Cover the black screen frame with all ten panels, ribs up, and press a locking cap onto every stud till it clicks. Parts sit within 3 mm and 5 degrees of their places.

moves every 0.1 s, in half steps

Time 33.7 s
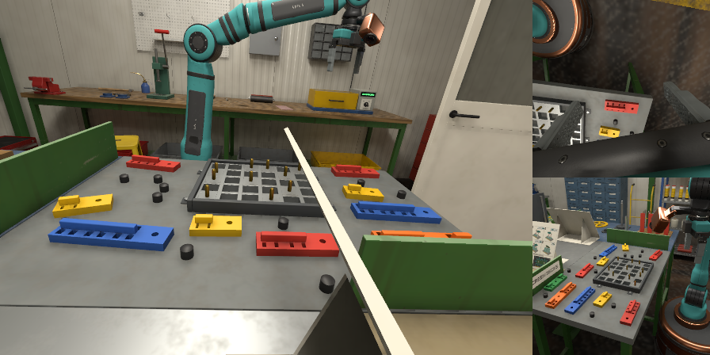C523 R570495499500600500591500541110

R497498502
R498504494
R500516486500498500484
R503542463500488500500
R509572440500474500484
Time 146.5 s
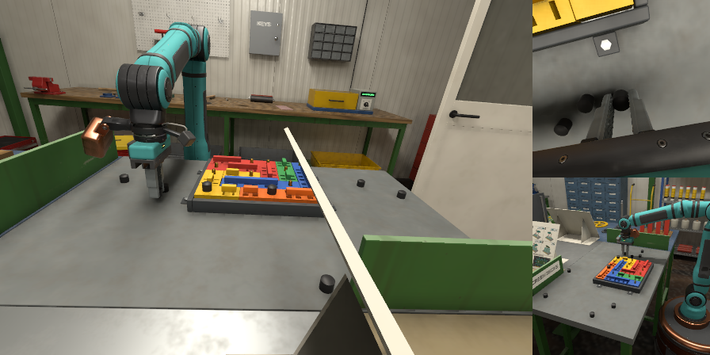C523 R442568381500600500505500400021

R538392537
R568404562
R597434585
R613462601
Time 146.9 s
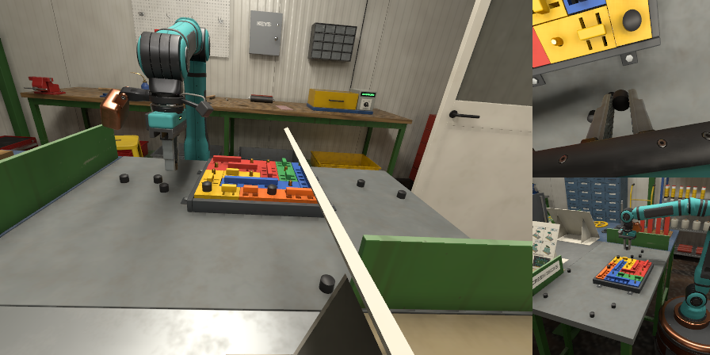C523 R452554389499600499504499400021

R617490603
R611510598
R586522576
R557530553
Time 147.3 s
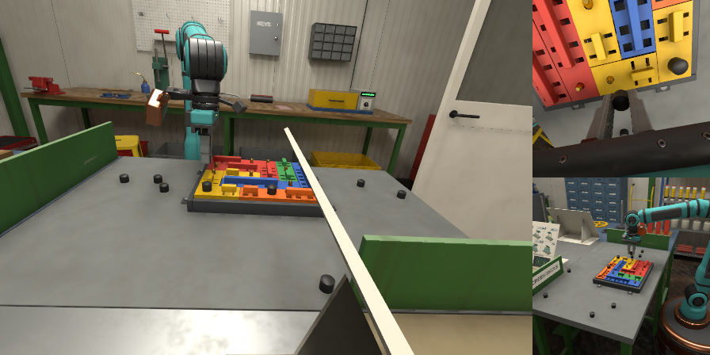C523 R468555402499600499504499400021

R531524530
hold
hold
hold
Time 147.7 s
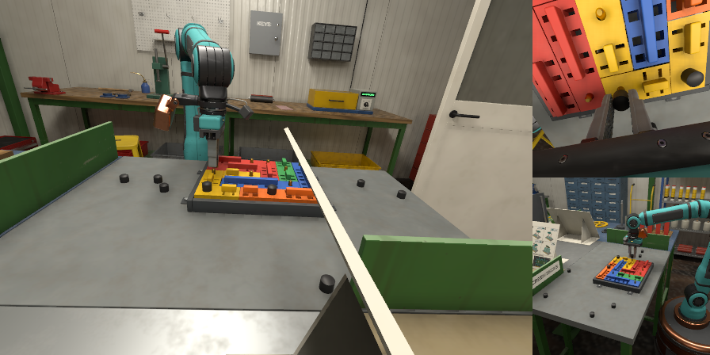C523 R470558405500600500505500400021

hold
R501506502
R501514502498500501500
R501522502
R500526503
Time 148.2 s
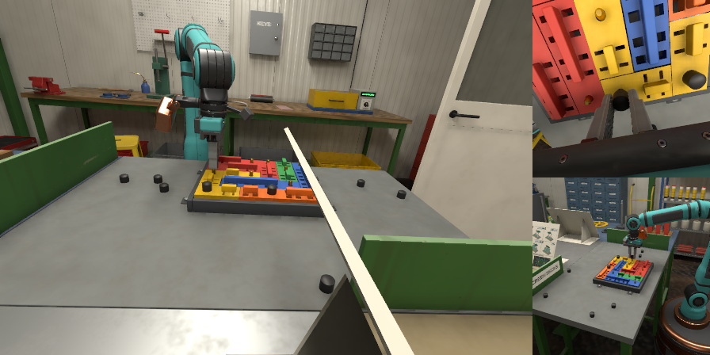C523 R471560405500600500505500400021

R500526503
R500526503
R501526502
R501522502
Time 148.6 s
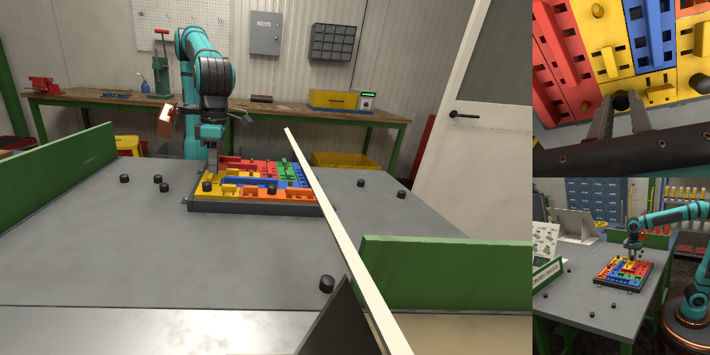C523 R471563405499600499505499400021

R501520502
R501518502
R501506502
R501492502
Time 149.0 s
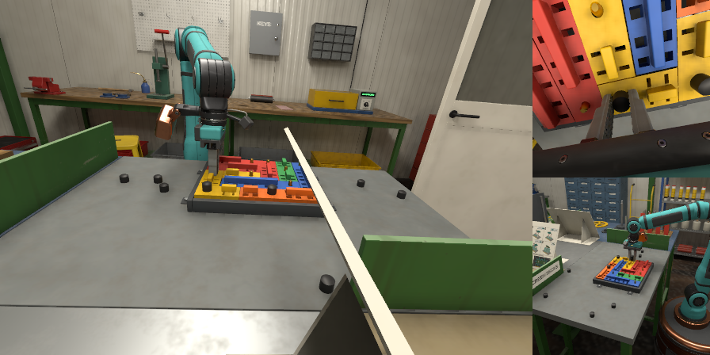C523 R470564405499600499504499400021

R501488502
hold
hold
hold
R501488502500500500516
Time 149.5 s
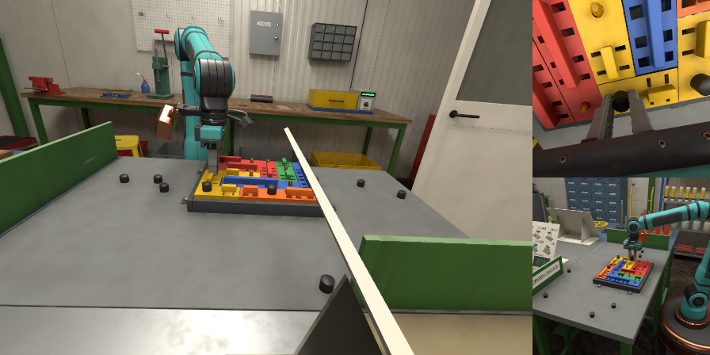C523 R470564405499600500505500400021

hold
hold
hold
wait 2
R500482503
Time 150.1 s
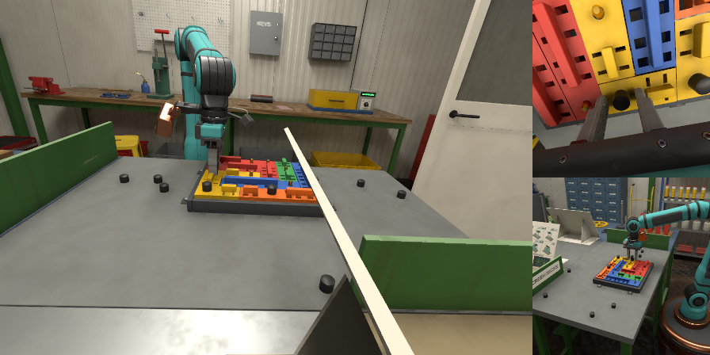C523 R471563405499600500505500400037

R493466500
R465450488
R427444473
R387458458
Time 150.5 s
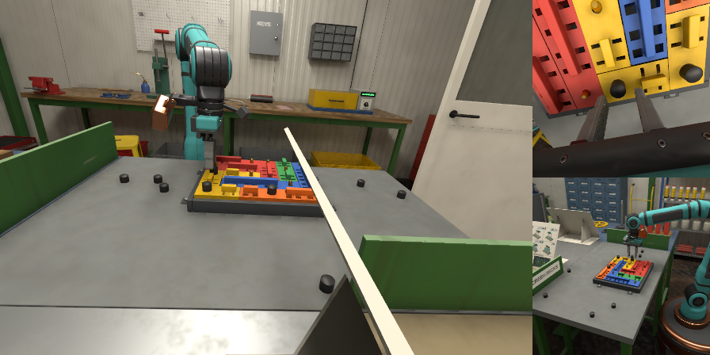C523 R467557404499600500505500400037

R362478448
R361512449500500500500
R375542456
R412556469500500500500
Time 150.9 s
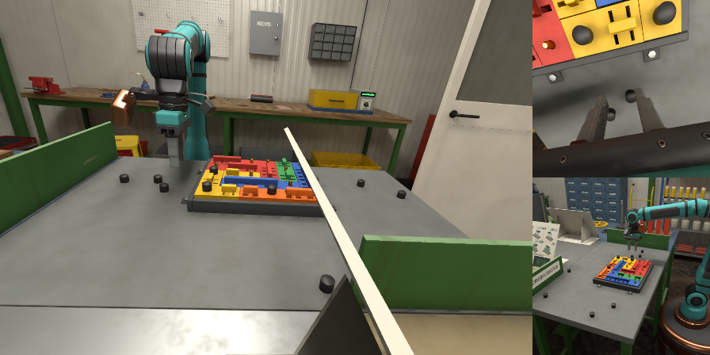C523 R448557396500600500505500400037

R450558484
R478542493
hold
hold
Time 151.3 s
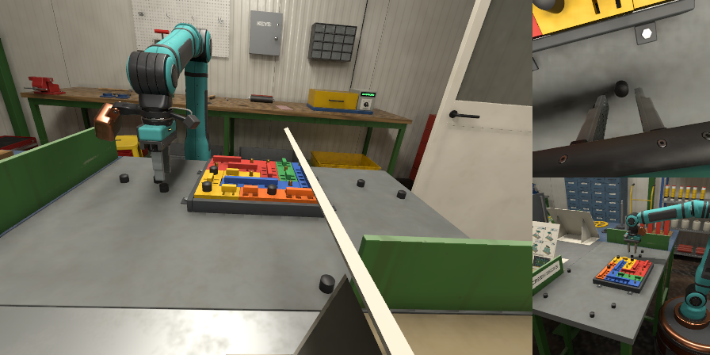C523 R441564393500600500505500400037

hold
hold
hold
R500512503
R500526503
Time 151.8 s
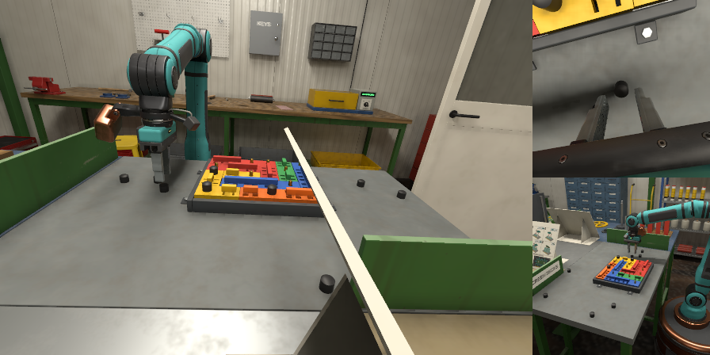C523 R441565394500600500505500400037

R498540501
R498544501
R498538501
R500528503
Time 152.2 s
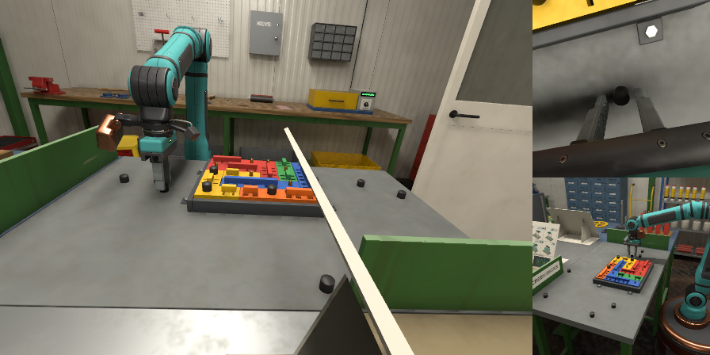C523 R441571394500600500505500400037

R501516502
hold
hold
R500500503500500500463
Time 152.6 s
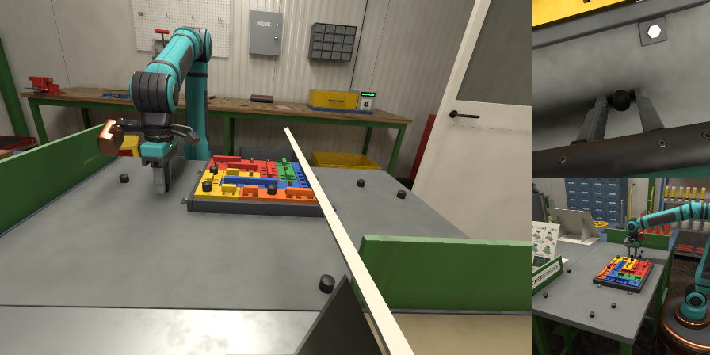C523 R441573394500600500505500400037

hold
hold
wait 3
R500484500
R501464502
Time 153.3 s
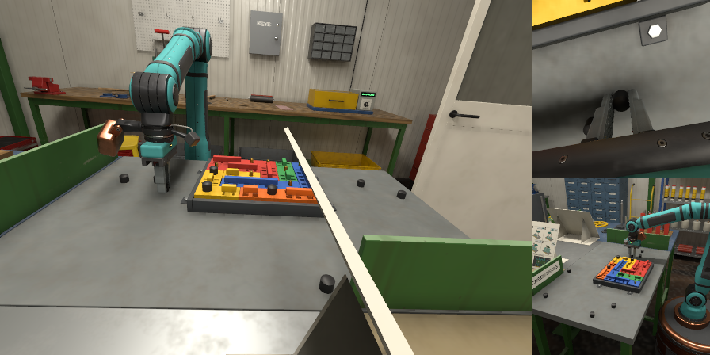C523 R441573394500600500505500400021

R503430505
R512400514
R539392534
R570402561
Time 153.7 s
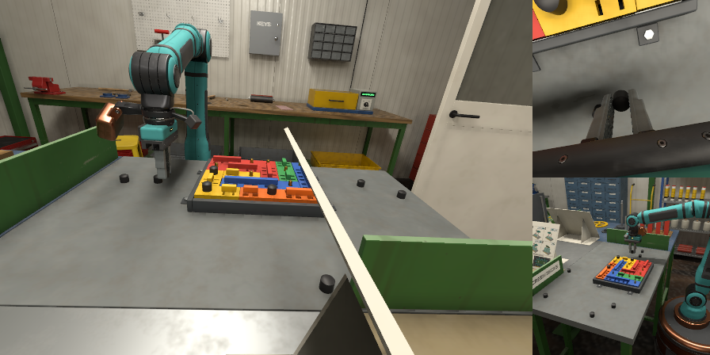C523 R443561395500600500505500400021

R599434584
R616462597
R618492600
R612510595
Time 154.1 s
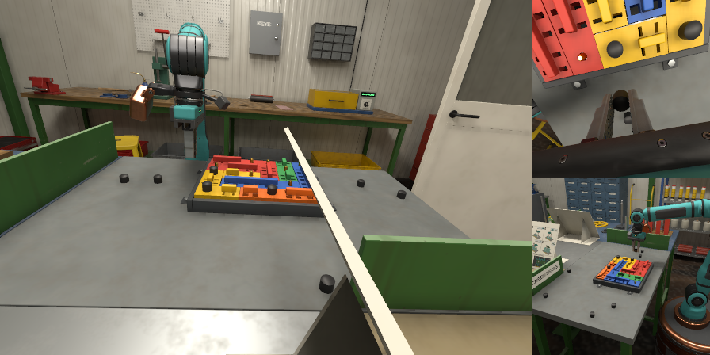C523 R458553407499600499504499400021

R586524576
R559528552
R532524528
hold
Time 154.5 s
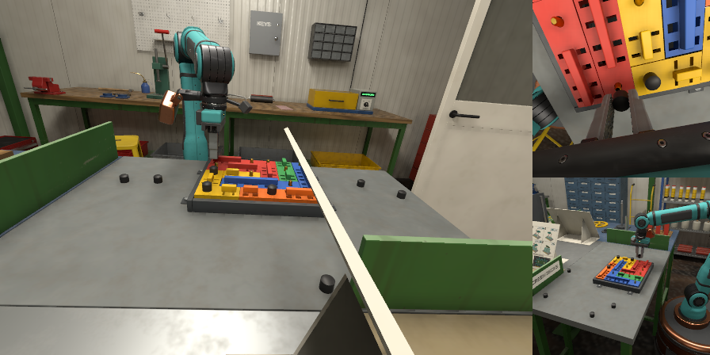C523 R469557417499600500505500400021

hold
hold
hold
hold
R498506504
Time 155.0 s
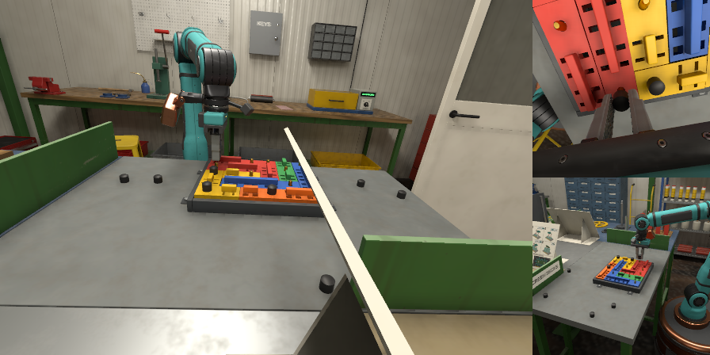C523 R470558417500600500505500400021

R498514504498500501500
R498522504
R500526503
R498526501
